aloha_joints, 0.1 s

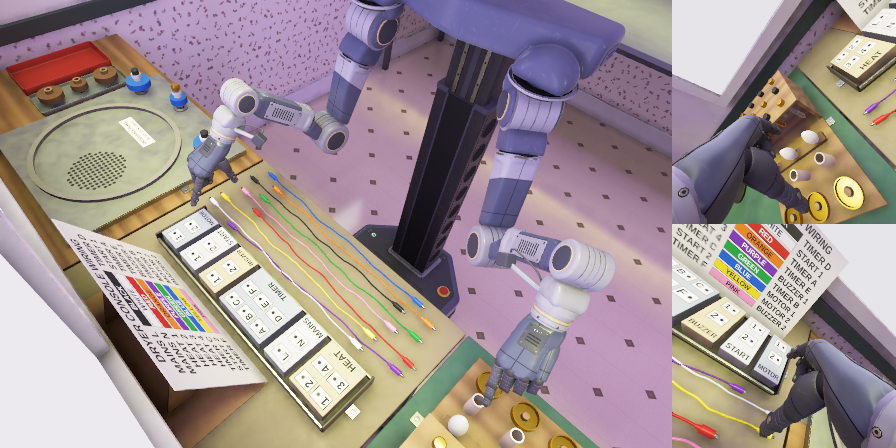R joints 6 27 5 97 5 -88 -10, 545 -259 117, 0 0 -100, 100 0 0, 72, tips 15 -12 123, 15 105 124, 6 43 74, -10 40 66, -22 39 60. L joints 39 36 8 100 15 -102 -42, 449 484 182, 0 19 -98, -100 -1 0, 72, tips 15 12 123, 15 -105 124, 6 -43 74, -10 -40 66, -22 -39 60. Torso joints 574. Base. Camera 883 437 920, -47 -41 -78, -71 70 7
[0.675, 0.629, 0.132, 1.748, 0.261, -1.773, -0.728, 0.75, 0.015, 0.012, 0.123, 0.015, -0.105, 0.124, 0.006, -0.043, 0.074, -0.010, -0.040, 0.066, -0.022, -0.039, 0.060, 0.108, 0.476, 0.094, 1.700, 0.080, -1.539, -0.183, 0.75, 0.015, -0.012, 0.123, 0.015, 0.105, 0.124, 0.006, 0.043, 0.074, -0.010, 0.040, 0.066, -0.022, 0.039, 0.060, 0.574, 0.000, 0.000, 0.000]

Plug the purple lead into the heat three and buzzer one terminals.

[0.659, 0.602, 0.118, 1.775, 0.239, -1.751, -0.721, 0.68, 0.015, 0.006, 0.125, 0.015, -0.094, 0.126, 0.006, -0.043, 0.074, -0.010, -0.040, 0.067, -0.021, -0.039, 0.060, 0.102, 0.466, 0.080, 1.707, 0.061, -1.528, -0.196, 0.68, 0.015, -0.006, 0.125, 0.015, 0.094, 0.126, 0.006, 0.043, 0.074, -0.010, 0.040, 0.067, -0.021, 0.039, 0.060, 0.574, 0.000, 0.000, 0.000]
